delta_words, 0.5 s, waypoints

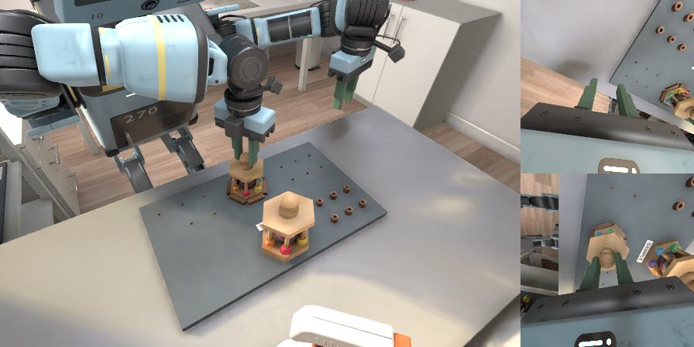R -29 410 464, 0 100 0, 86 0 -51, 26. L 204 365 620, 0 100 0, -69 0 -72, 35. Base. Camera 531, 0 71 71, 100 -1 0

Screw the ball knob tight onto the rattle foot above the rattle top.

R near 1 cw 4 open 15 L right 0 tipaway 0 B500500500
